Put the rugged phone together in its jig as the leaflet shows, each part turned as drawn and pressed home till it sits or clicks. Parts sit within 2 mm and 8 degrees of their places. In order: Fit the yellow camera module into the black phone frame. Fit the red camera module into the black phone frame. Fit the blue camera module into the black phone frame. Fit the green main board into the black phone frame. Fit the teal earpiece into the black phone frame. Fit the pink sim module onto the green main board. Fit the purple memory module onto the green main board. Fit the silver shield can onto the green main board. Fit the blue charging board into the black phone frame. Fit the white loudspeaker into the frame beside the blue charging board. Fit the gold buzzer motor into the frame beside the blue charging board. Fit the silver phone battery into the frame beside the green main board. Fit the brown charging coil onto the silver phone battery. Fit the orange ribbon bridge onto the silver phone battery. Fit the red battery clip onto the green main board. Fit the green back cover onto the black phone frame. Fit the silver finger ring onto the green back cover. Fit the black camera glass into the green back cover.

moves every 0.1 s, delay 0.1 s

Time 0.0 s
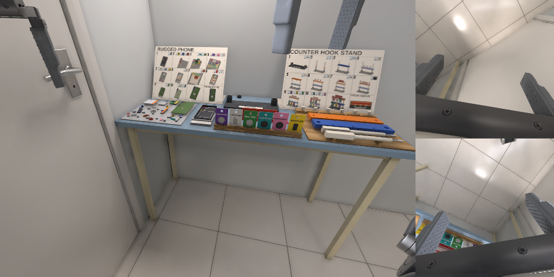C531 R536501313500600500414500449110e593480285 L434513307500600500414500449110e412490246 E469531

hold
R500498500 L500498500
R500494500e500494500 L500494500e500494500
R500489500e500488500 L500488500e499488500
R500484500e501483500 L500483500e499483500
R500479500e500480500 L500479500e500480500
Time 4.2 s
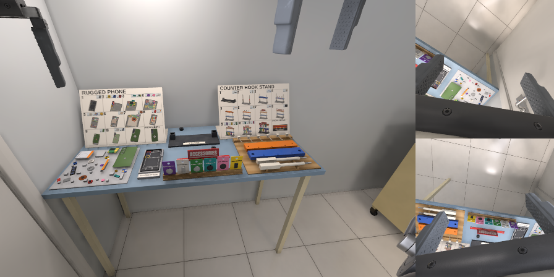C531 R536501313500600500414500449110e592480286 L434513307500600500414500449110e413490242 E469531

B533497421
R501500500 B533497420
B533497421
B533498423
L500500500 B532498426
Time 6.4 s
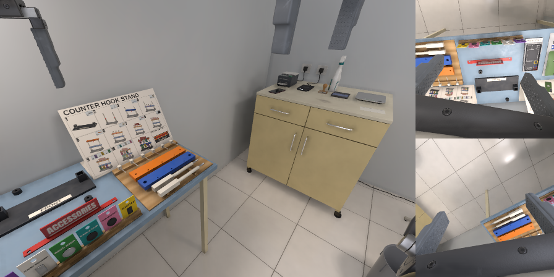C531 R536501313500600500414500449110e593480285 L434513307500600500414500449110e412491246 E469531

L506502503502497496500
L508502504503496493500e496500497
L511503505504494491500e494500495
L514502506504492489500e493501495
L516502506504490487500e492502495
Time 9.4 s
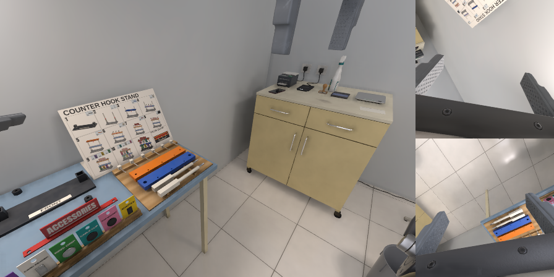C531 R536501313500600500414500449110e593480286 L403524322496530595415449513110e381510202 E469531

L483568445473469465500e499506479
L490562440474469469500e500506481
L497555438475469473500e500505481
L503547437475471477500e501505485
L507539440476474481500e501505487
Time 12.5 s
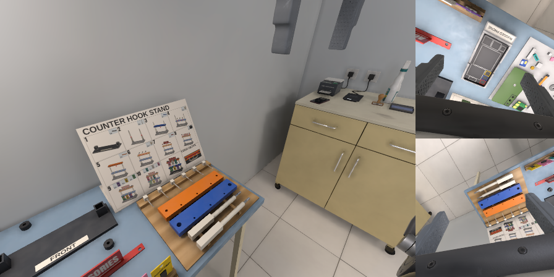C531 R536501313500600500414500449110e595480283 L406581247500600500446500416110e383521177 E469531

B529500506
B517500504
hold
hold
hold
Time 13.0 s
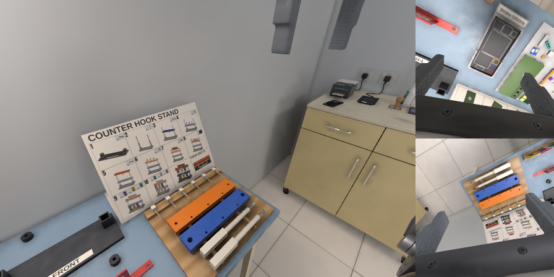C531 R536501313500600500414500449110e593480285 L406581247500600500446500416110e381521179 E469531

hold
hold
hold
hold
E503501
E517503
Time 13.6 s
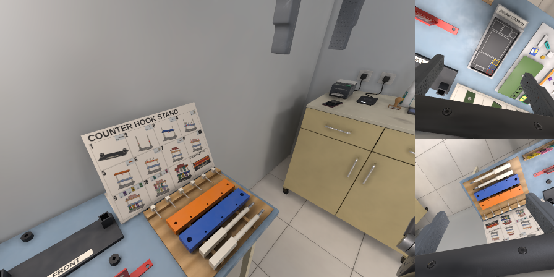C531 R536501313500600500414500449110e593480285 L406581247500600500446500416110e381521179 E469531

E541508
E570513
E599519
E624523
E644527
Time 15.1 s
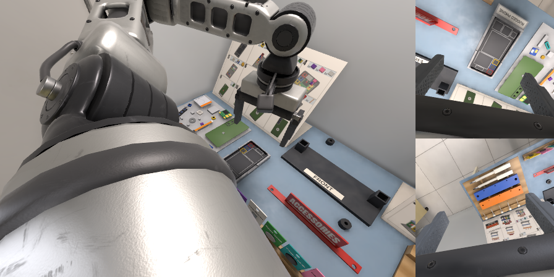C549 R586494186500600500458500591110e552473132 L534574322500600500422500562110e469513354 E565549

hold
hold
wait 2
L492500504
L483500510
L471500516
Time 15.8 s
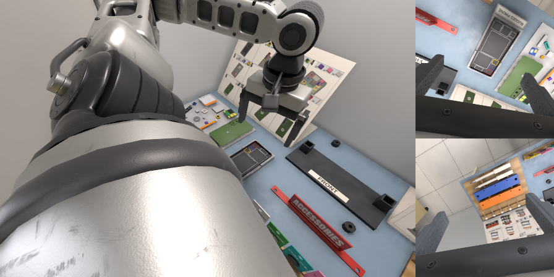C549 R585494185500600500460500592110e551473131 L534573323500600500423500564110e469514354 E566549

L464500520
L469500517
L479500512
L489500506
hold
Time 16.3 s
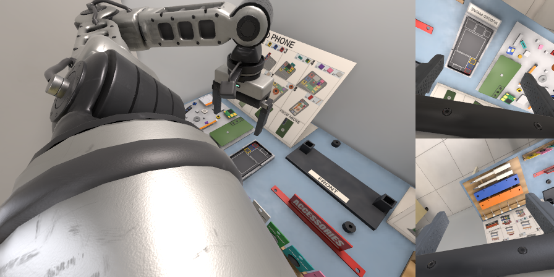C549 R585494185500600500460500592110e551473131 L519573331501600499423501564110e449530348 E566549

hold
hold
L497502510500498501500
L494505521500496501500
L490508533500494500500
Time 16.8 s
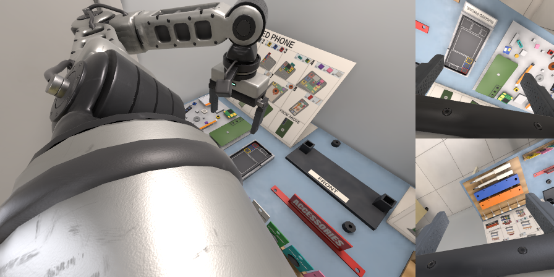C549 R585494185500600500460500592110e551473131 L517574333500600500422500563110e448531348 E566549

L487511543501492500500
L485512547501491500500
L485512548500491500500
L486511548500491500500
L486511546501491500500e498503498
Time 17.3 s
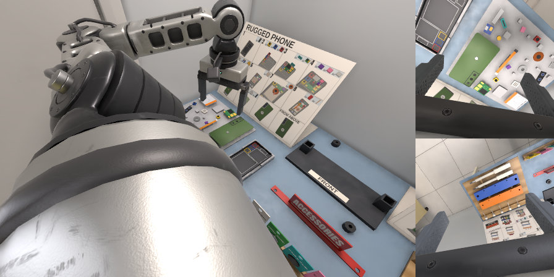C549 R585494185500600500460500592110e551473131 L510579356500600499414500551110e441536343 E566549

L489509537501493500500e501503500
L492506525501495500500
L496502513
hold
L501500501
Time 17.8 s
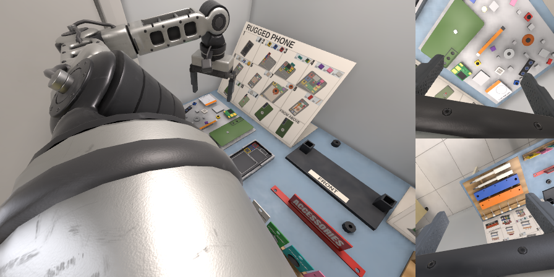C549 R585494185500600500460500592110e551473131 L505584373500600500409500541110e440536342 E566549

hold
L501500501500499500460
L504500506500495500460
L508502513500489500460
L511515518500482500460
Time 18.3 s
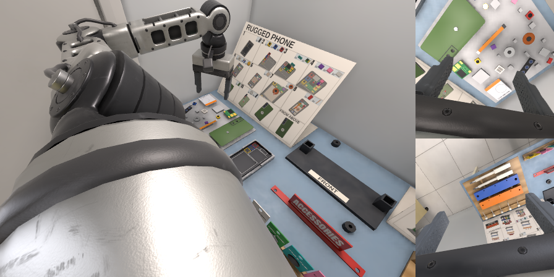C549 R585494185500600500460500592110e551473131 L506584374500600500407500538071e441535343 E566549

L512529519500475500461
L510537516500473500500
L507541512501473499500e515485510
L505543508501472499500
L503541505500473500500
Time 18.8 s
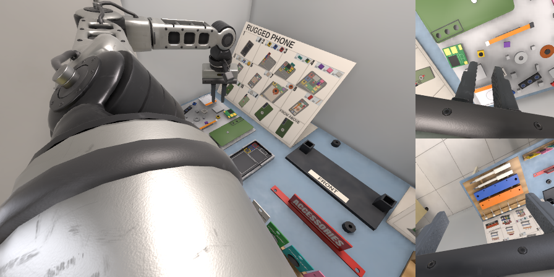C549 R585494185500600500460500592110e551473131 L511599383499600500400499494022e450528349 E566549

L502533504500479500500
L501523502501486499500
L501511501501493499500
L501503500
hold
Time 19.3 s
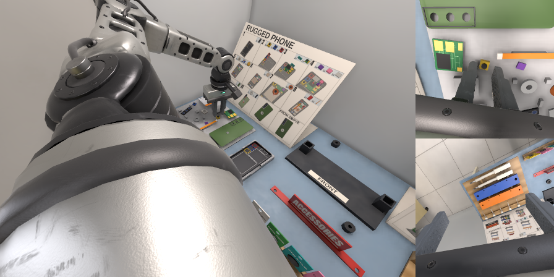C549 R585494185500600500460500592110e551473131 L512615385500600500408500461022e458526352 E566549

hold
L500505500
L500510500
L499510500
L500506500
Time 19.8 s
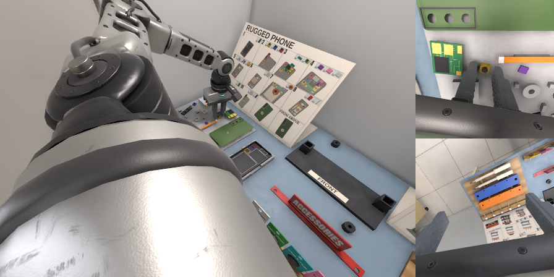C549 R585494185500600500460500592110e551473131 L512618385500600500408500461022e459526353 E566549

L500503500
L500502500
hold
hold
hold
L500500500500500500488
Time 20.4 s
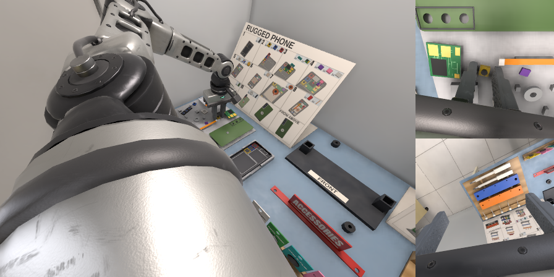C549 R585494185500600500460500592110e551473131 L512619385500600500408500461022e460526353 E566549

hold
hold
hold
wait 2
L501493500
L501487498
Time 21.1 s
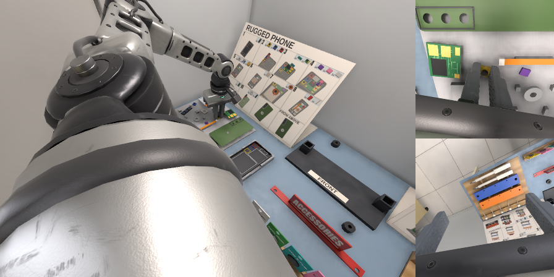C549 R585494185500600500460500592110e551473131 L512619385500600500408500461013e460526353 E566549

L504486493500499500500
L507488486500498500500
L514489474500496500500
L519489464499494500500
L522491460499494500500
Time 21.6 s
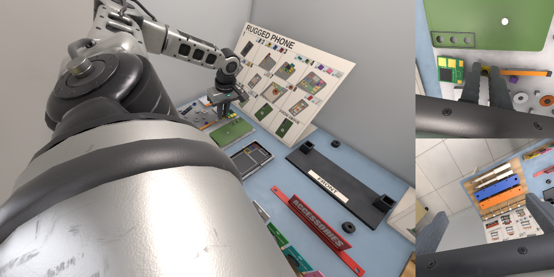C549 R585494185500600500460500592110e551473131 L517612376500600500410500457013e457526352 E566549

L522495458500494500500
L522499458500494500500
L522501459499494500500
L522505459499494500500
Re500500500 L521508461500494500500e525502505
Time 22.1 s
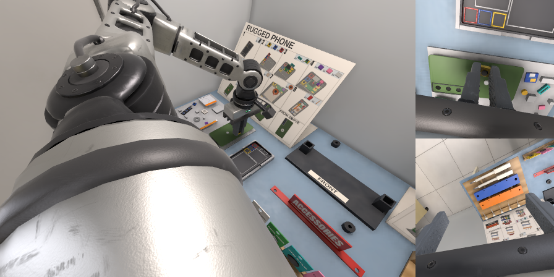C549 R585494185500600500460500592110e551473131 L529610353500600500415500447013e463525354 E566549

L516508469500495499500e521504504
L510508479499497499500
L505504490
L501502497
hold
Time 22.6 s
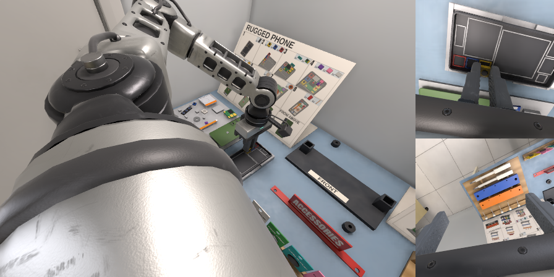C549 R585494185500600500460500592110e551473131 L535614341500600500419500442013e473525356 E566549

hold
L500504501
L500508501501499501500
L500508500
L500504500500500500500
L500503500
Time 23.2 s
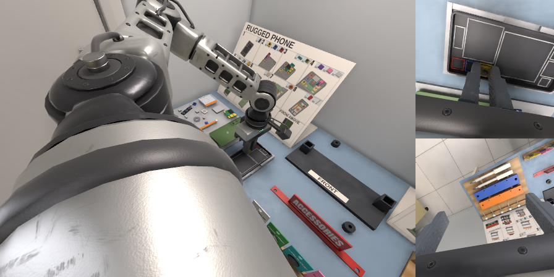C549 R585494185500600500460500592110e551473131 L536616341499600501419500441013e475526356 E566549

L500503500
hold
hold
hold
L500501500500500500515
L500500500500500500504
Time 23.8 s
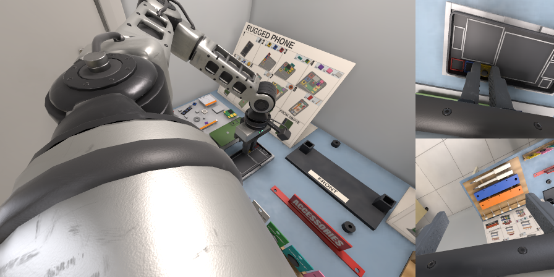C549 R585494185500600500460500592110e551473131 L536617341499600500419500441016e475526356 E566549

hold
L500499500
L500492500
L500486500
L500490500
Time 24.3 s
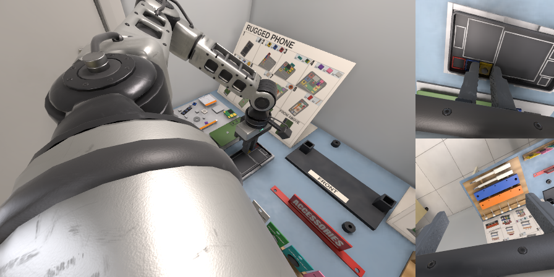C549 R585494185500600500460500592110e551473131 L536615341500600500419500441017e474526356 E566549

hold
hold
hold
L492496503500500500505
L482493507500499500500
L470492511
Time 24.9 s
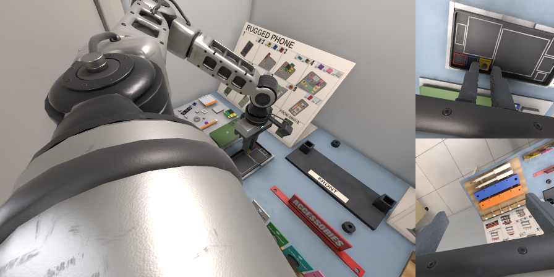C549 R585494185500600500460500592110e551473131 L534612342499600500419500441019e471525355 E566549

L460492515500499500500
L455493517500498500500
L454496517
L455499517500499500500
L455502517500499500500e461506473
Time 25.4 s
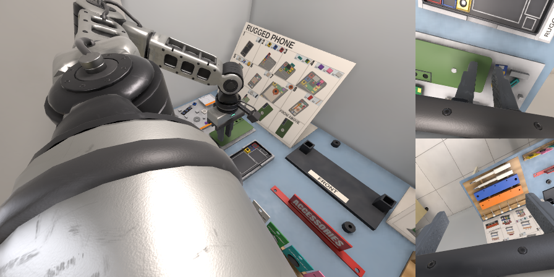C549 R585494185500600500460500592110e551473131 L513608350500600500421500439022e446527347 E566549

L455504517500498501500
L455506516
L456510516500498500500
L458513516
L467513512e488500486
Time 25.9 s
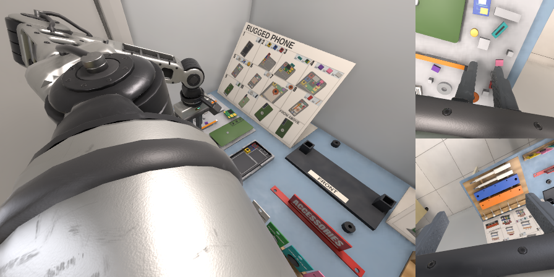C549 R585494185500600500460500592110e551473131 L488611359500600500423500437022e427528332 E566549

L479510508500499501500e494504492
L490505505e498503497
L497502501e499500499
Le500500500
hold
